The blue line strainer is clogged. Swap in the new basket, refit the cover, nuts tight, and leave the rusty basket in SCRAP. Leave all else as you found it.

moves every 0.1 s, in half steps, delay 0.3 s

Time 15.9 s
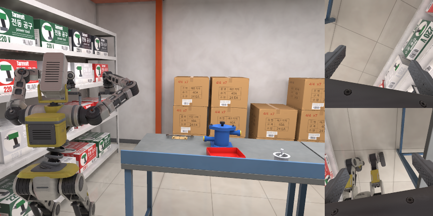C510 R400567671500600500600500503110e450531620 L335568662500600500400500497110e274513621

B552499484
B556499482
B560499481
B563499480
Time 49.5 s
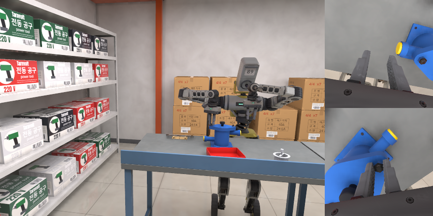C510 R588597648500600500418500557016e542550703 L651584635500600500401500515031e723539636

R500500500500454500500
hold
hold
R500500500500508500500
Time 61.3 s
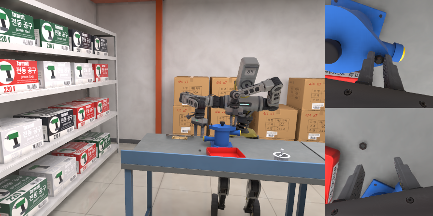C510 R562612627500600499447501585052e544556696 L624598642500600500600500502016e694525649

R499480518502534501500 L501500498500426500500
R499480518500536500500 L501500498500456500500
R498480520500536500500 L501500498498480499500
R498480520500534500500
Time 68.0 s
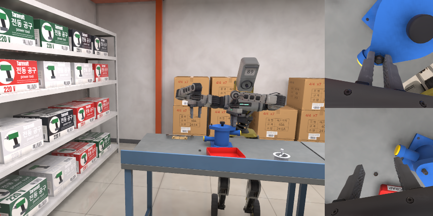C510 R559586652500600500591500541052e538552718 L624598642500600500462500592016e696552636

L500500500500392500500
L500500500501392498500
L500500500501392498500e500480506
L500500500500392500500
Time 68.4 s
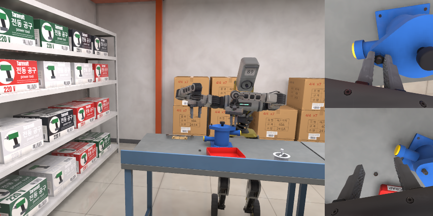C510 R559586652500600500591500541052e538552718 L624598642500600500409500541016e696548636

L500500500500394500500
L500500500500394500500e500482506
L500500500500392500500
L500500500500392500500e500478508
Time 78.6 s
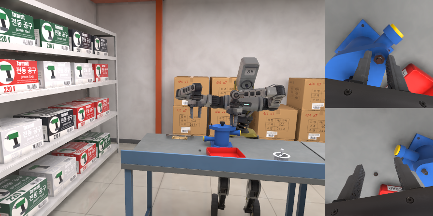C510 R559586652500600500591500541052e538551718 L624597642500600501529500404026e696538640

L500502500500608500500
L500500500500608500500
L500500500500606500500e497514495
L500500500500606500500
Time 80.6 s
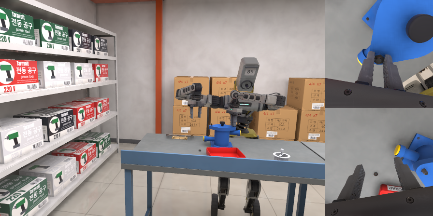C510 R559586652500600500591500541052e538552718 L624597642500600500462500592016e695552636

L500500500500454500500e506488502
L500500500500408500500
L500500500500394500500
L500500500500394500500e503484503
L500500500500392500500
L500500500500392500500
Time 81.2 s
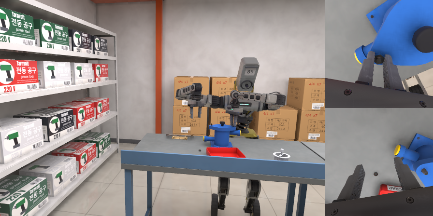C510 R559586652500600500591500541052e538551718 L624597642500600500433500574016e696550636

L500500500500394500500e498482506
L500500500500392500500
L500500500501392498500
L500500500501392498500e500478508
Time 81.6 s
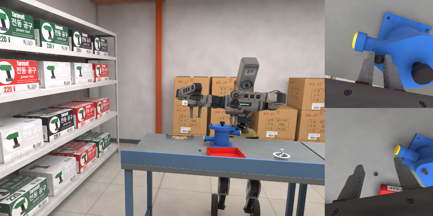C510 R559586652500600500591500541052e538551718 L624597642500600500400500501016e696548636

L500500500500392500500
L500500500500394500500
L500500500500394500500e500480508
L500500500500392500500
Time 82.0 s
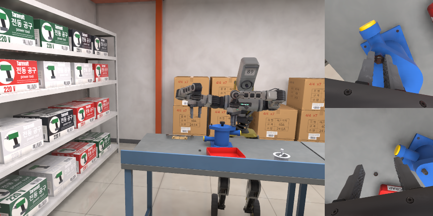C510 R559586652500600500591500541052e538551718 L624597642500600500431500427016e696543638

L500500500500392500500e499478510
L500500500500392500500
L500500500502392501500e498476512
L500500500502394501500
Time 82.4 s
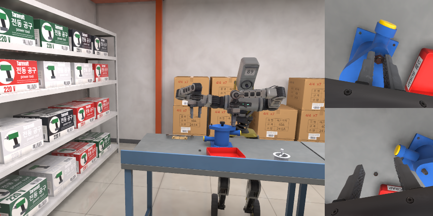C510 R559586652500600500591500541052e538551718 L624597642500600500507500400016e696539640

L500500500500394500500
L500500500500392500500e495474517
L500500500500396500500
L500498500500408500500
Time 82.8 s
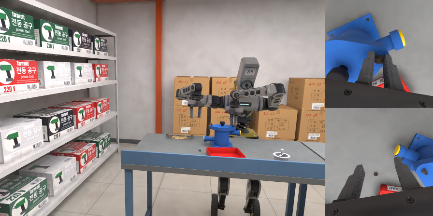C510 R559586652500600500591500541052e538551718 L624597642500600500578500437016e696534642

L500496500500444500500
L500494500
L500496500500498500500
hold
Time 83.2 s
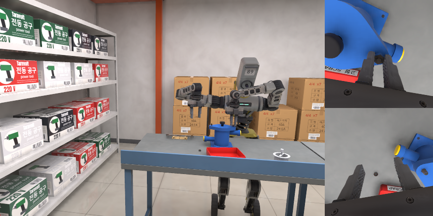C510 R559586652500600500591500541052e538552718 L624597642500600500600500509016e695529646

hold
L500492500
R500500500500498500500 L500484500e500490506
R504500499500488500500 L500480500e502488509
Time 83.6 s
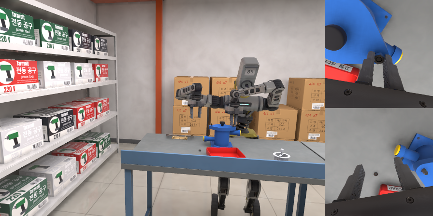C510 R559586652500600500591500541052e538551718 L624596642500600500598500517016e695528646

R511500499500474500500 L501480498
R518498497500458500500 L502484494500506500500
R526498495500444500500 L507488492500516500500
R535498494500440500500 L512494483500526500500
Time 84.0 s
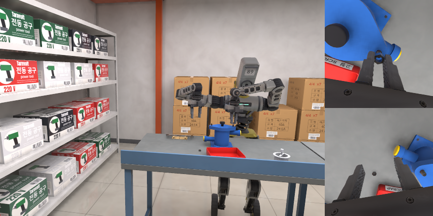C510 R560586652500600500588500547052e538551718 L624593642500600500599500517016e695527647

R540498491500440500500e505488483 L518498474500532500500
R542498492500440500500e508484481 L522504467500534500500
R542498492500440500500 L526512464500534500500
R542498492500440500500 L527522460500534500500
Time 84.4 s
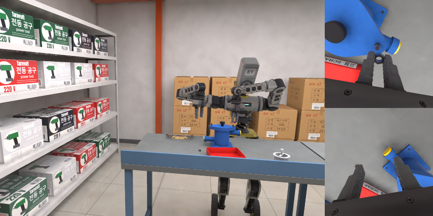C510 R567586651500600500561500579052e539551715 L626591639500600500600500503016e697527646

R542498492501440498500 L527530460501536498500
R542498492501442498500 L527538460501536498500e520524481
R542498494500442500500 L527542460498534499500e522524482
R543498494500440500500 L527546460498534499500e524530482
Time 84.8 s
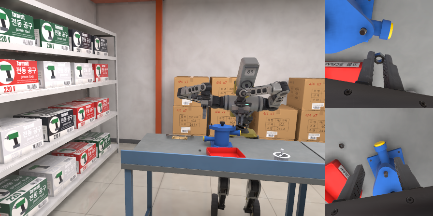C510 R576585649500600500519500598052e540548711 L632594631500600500597500476016e703531642

R542498492500440500500 L527548460500534500500e522532484
R542498492500440500500 L527550460500534500500e519530485
R542500492500440500500 L527550458500536500500
R542500492500440500500 L527550460500536500500
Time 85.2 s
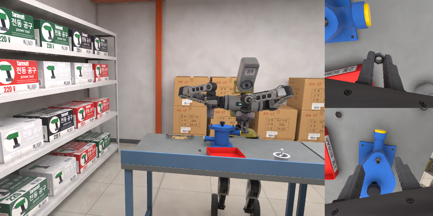C510 R586585648500600500473500596052e543546705 L638604622500600500587500451016e707538638

R542500492501442498500e516490474 L526550462500534500500
R542500494501442498500 L523548465500534500500
R542500494500440500500 L519548470500534500500
R538504493500440500500 L512548481499528502500
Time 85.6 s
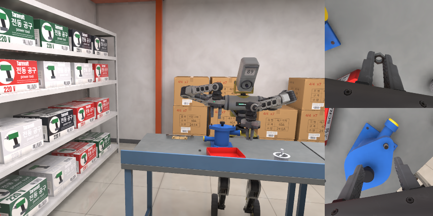C510 R595585646500600500433500574052e546545698 L644615613500600500571500429016e711545634

R529508494500442500500 L507546490498520501500
R520512498500454500500 L504542495498510499500
R511518499500468500500 L501538498e492516498
R505530497500482500500 L500532500e494512498
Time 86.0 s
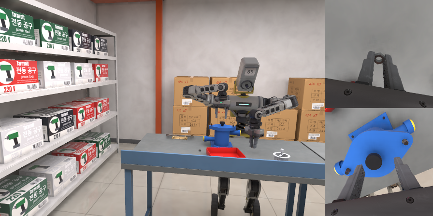C510 R604585645500600500407500537052e550544692 L648626607500600500553500415016e714553632

R502538499 L499522502e496508499
R500536500 L499512502
R498530501 L500504500
R498518501 L500502500
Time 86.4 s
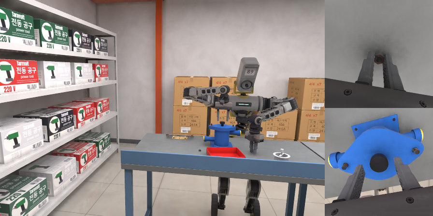C510 R606590644500600500401500516052e550546689 L648634607500600500550500414016e713557631

R500506500
hold
hold
R502500501
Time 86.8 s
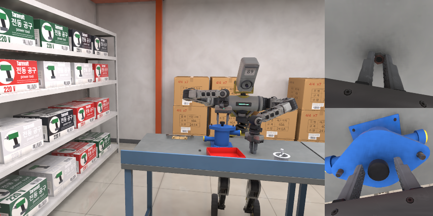C510 R606596645500600500401500516052e550549689 L648635607500600500550500414016e713558631

R502502501500500500460 L500502500500500500515
R502502501501500498460
R500500500501500498465
hold
R500498500 L500496500
R500484500 L500484500
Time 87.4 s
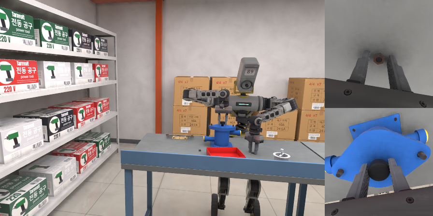C510 R606596645500600500401500517033e550549689 L648635607500600500550500414031e713558631

R500466500e505480504 L500468500
R501446498 L500456500
R500434500 L500448500
R491446502498502501500 L500446500
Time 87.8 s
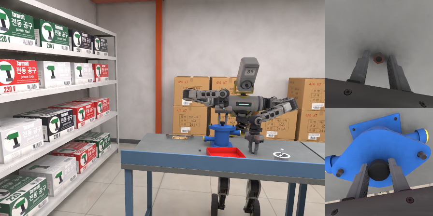C510 R606596645500600501401500516033e550549689 L648634607500600500550500414031e713557631

R477466501498504501500 L499444502500502500503e502468507
R456482501500506500500 L499442504502512499500
R435488501500506500500 L495442509504526495500
R416494502500506500500 L490446514503540490500
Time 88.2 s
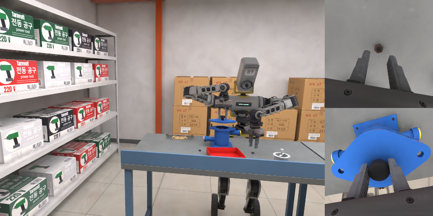C510 R605585645500600500401500517033e551544690 L648623607500600500550500414031e714552632

R403498504500508500500e470520551 L483450520504552487500
R398500505500508500500e474516553 L478456525502556486500
R397500502500508500500 L477464528500558487500
R399500503500508500500 L474470530500558487500
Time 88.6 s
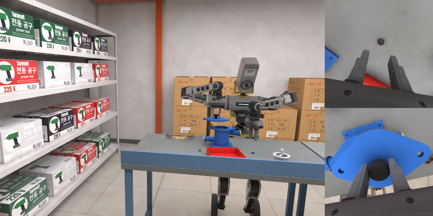C510 R591583645500600500402500521033e545547697 L647610609504600501533500406034e712547634

R401502503499506502500 L473474527498556485500e457482518
R411502503499506502500 L473476527496556486500e459480519
R428500503500508500500 L475478528495556488500e465480519
R452498500500506500500 L473480527495556488500
